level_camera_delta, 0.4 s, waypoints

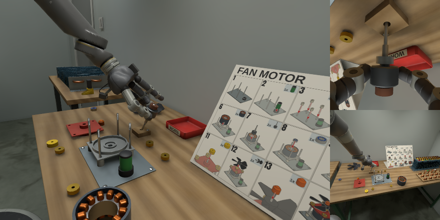R -44 219 609, 68 73 -7, 13 -2 99, 36, tips 0 -32 175, 30 97 176, 0 28 177, -30 103 174. Camera 1111, 2 33 94, 100 -5 0

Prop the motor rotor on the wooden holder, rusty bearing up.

R510504498503500514486t500537483i500499500m500447470r500504497
